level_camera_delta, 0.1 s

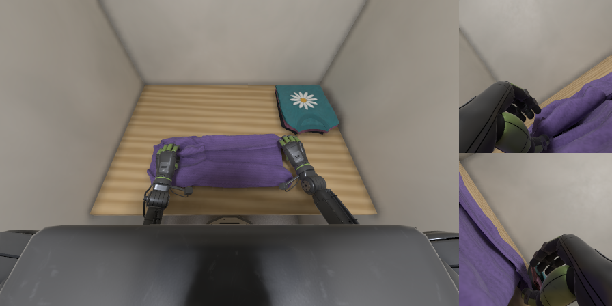R 252 602 388, 1 64 77, -42 -69 59, 35, tips 15 22 124, 21 72 125, 4 72 125, -12 72 122, -27 74 109. L -232 593 341, 0 66 75, 0 75 -66, 34, tips 15 -23 125, 21 -72 125, 4 -71 125, -13 -72 122, -28 -74 109. Base. Head 0 60. Camera 647, 0 87 50, 100 0 0

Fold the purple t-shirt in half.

R500500498500500500501t500500500i500500500m500500500r500500500l500500500 L500500498500500500501t500500500i500500500m500499500r500499500l500500500 B500500500 E499500
